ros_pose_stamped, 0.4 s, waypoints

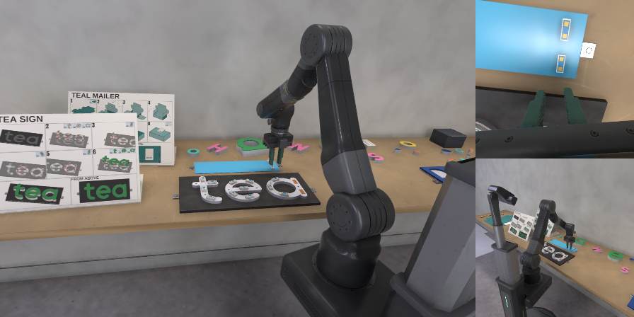R 562 -90 55, -1 0 -100, -6 -100 0, 27. Base. Camera -325 547 586, 80 -42 -44, -43 -90 6
pose: {position: {x: 0.5625, y: -0.0902, z: 0.0552}, orientation: {x: -1.000, y: 0.031, z: 0.003, w: 0.002}}
gripper: {position: 0.0265}
base: {forward: 0.0000, left: 0.0000, turn_left: 0.000}

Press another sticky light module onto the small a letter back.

pose: {position: {x: 0.5988, y: -0.1053, z: 0.0534}, orientation: {x: -0.991, y: 0.131, z: 0.003, w: 0.002}}
base: {forward: 0.0000, left: -0.0001, turn_left: 0.000}
